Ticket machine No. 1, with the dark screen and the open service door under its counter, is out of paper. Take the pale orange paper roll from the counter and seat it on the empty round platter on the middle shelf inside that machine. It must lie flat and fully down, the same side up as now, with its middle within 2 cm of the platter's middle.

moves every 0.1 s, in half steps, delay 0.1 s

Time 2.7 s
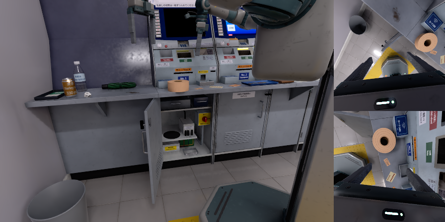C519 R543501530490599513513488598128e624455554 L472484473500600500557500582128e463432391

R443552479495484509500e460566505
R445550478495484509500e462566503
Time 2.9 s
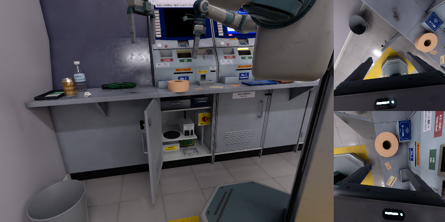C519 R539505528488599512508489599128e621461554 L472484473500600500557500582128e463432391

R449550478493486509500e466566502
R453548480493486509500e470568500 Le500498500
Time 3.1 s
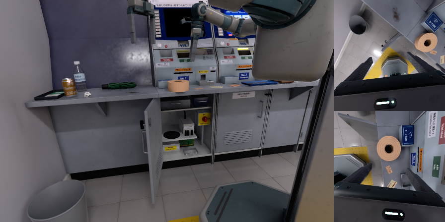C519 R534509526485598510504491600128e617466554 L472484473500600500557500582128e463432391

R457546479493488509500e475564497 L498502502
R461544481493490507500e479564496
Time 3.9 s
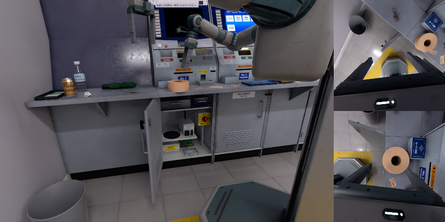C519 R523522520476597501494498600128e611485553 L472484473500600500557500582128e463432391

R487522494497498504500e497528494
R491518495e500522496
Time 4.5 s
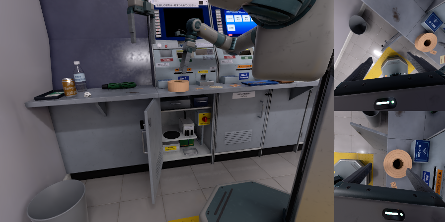C519 R521525519474597499493500600128e611490552 L472484473500600500557500582128e463432391

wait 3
R496506500
hold
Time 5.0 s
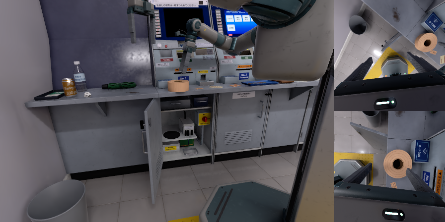C519 R521525519474597499493500600128e611490551 L472484473500600500557500582128e463432391

hold
R498504502
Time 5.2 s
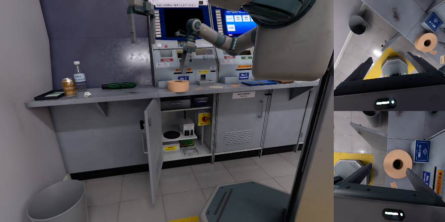C519 R521525519474597499493500600128e610490551 L472484473500600500557500582128e463432391

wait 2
R494516501500500500460
R492528501500500500460
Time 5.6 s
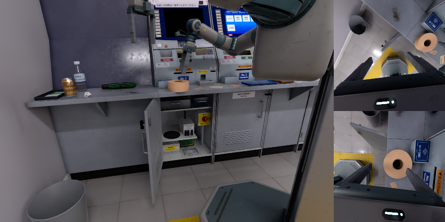C519 R521525519474597499493500600128e611491551 L472484473500600500557500582128e463432391

R488540499498498500460
R488544499498498500484
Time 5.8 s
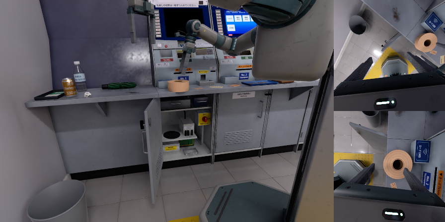C519 R520528519474597499493500600083e611492551 L472484473500600500557500582128e463432391

R486546500
R486548500
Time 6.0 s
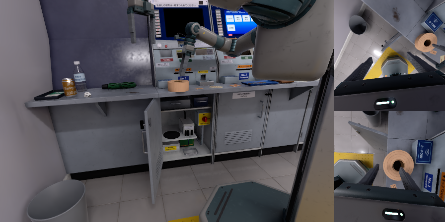C519 R519531519474597498492500600076e611494551 L472484473500600500557500582128e463432391

R488548499
R486548500
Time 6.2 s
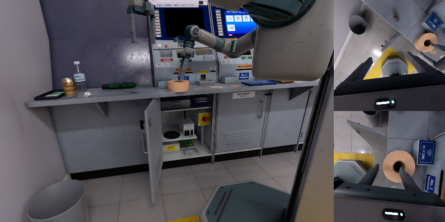C519 R518535518474597498492500600076e610496550 L472484473500600500557500582128e463432391

R486546500
R486548500
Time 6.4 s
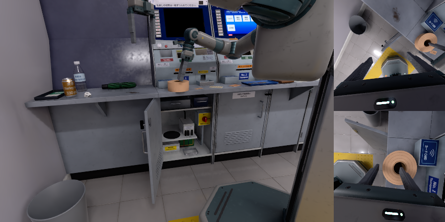C519 R517539518474597498492500600076e610498550 L472484473500600500557500582128e463432391

R488544499
R490540499
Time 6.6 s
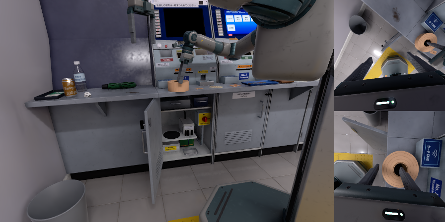C519 R516542518474597497492500600076e610499549 L472484473500600500557500582128e463432391

R492530501
hold
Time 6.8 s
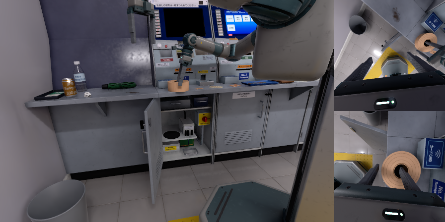C519 R515545518474597498492500600076e610501549 L472484473500600500557500582128e463432391

hold
hold
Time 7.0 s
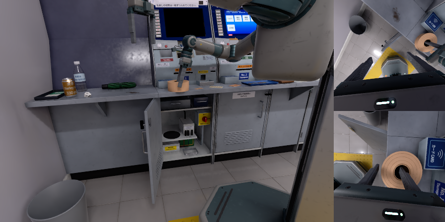C519 R515546518474597498492500600076e610501549 L472484473500600500557500582128e463432391

R500504500500500500460
R500504500500500498460
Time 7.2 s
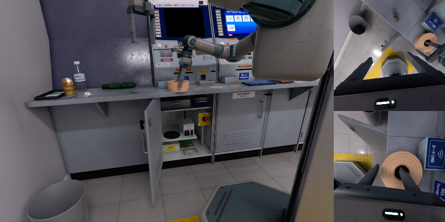C519 R515546518474596498492500600075e610501549 L472484473500600500557500582128e463432391

R498504500500500498460
R498504502500500500490
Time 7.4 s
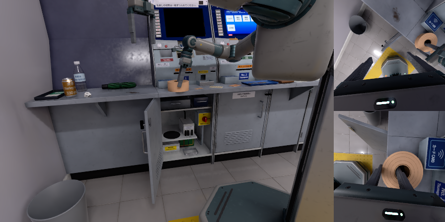C519 R515547518474597497492501600051e609501549 L472484473500600500557500582128e463432391

R498502502500500500490
R498498502500500500490
R498492502
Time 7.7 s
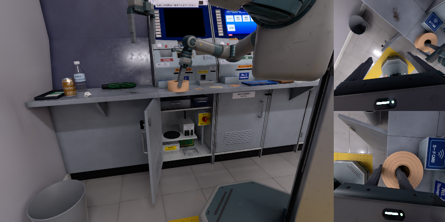C519 R515547518474597497492501600051e609501549 L472484473500600500557500582128e463432391

R498482502
R498470502
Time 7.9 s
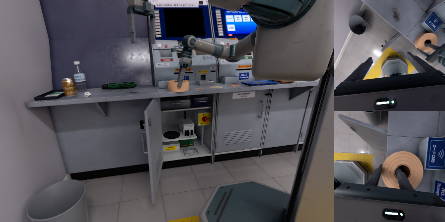C519 R515546518475597496492502600051e609501549 L472484474500600500557500582128e463432391

R498462502
R498458500504500502500
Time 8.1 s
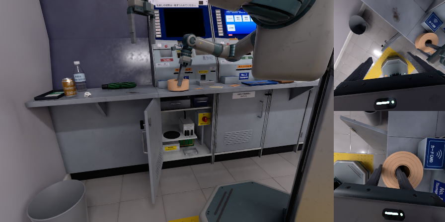C519 R515543518474597496492502600051e609499549 L472484474500600500557500582128e463432391

R498468500
hold
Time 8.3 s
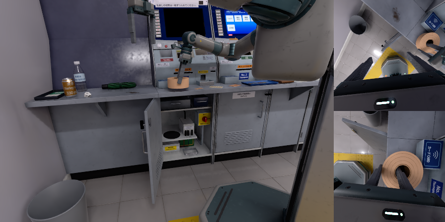C519 R515540518474597497492501600051e608498549 L472484474500600500557500582128e463432391

hold
hold
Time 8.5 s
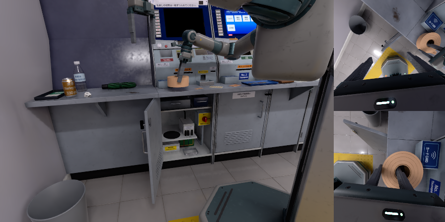C519 R515539518474597497492501600051e608497549 L472484474500600500557500582128e463432391

hold
R500498480502494500500
R500496454504486500500
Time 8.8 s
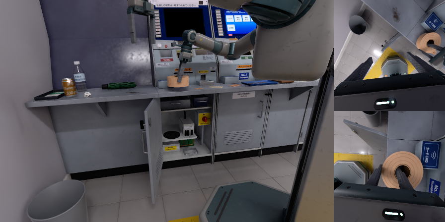C519 R515539518474597497492501600051e608497549 L472484474500600500557500582128e463432391

R500492417504476500500
R501490391504470500500
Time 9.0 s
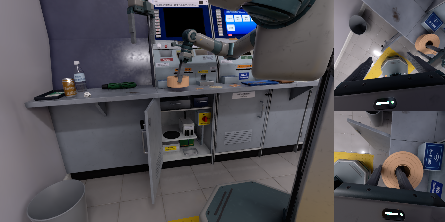C519 R515539512475597496486500599051e605498549 L472484474500600500557500582128e463432391

R500490369502464498500
R499492359502462498500
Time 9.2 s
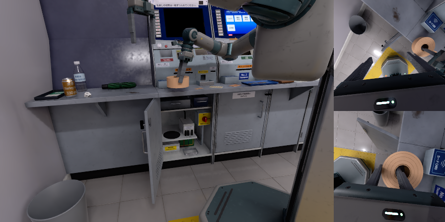C519 R515538501475597494476500597051e600498548 L472484473500600500557500582128e463432391

R498494355502460498500
R496496353502460500500
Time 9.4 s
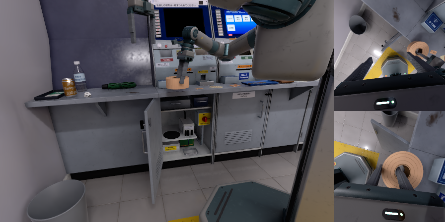C519 R515537489477597492466500594051e593499545 L472484473500600500557500582128e463432391

R494498352502460502500e399490466
R490502352500462502500e396488460
